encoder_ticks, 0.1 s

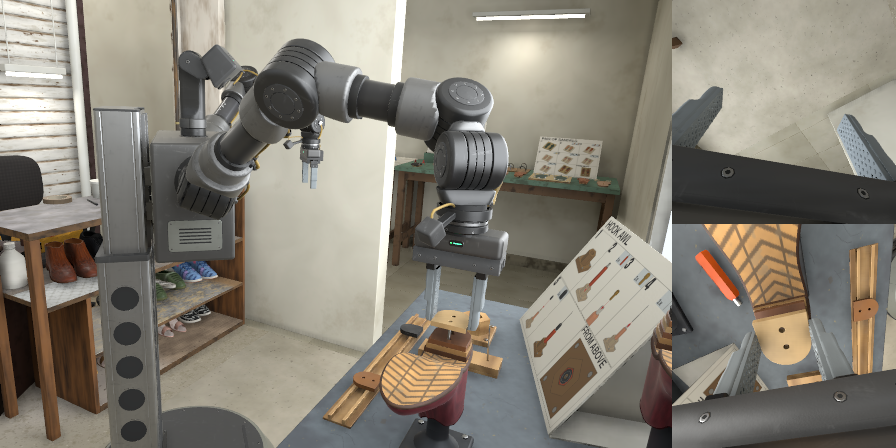R joints -22 130 -17 65 -65 51 33, 365 -746 1004, 0 0 -100, -72 69 0, 46. L joints -32 135 40 116 -71 32 148, 446 385 988, 0 0 -100, 0 100 0, 110. Torso joints 602. Base. Camera 25 -1283 1281, 29 92 -25, 96 -29 4
1802,3530,1856,2793,1305,2631,2426,46,1682,3581,2499,3365,1244,2409,3737,110,602,0,0,2048

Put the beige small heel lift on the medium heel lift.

1805,3524,1860,2801,1306,2619,2432,35,1682,3581,2499,3365,1244,2409,3737,110,602,0,0,2048
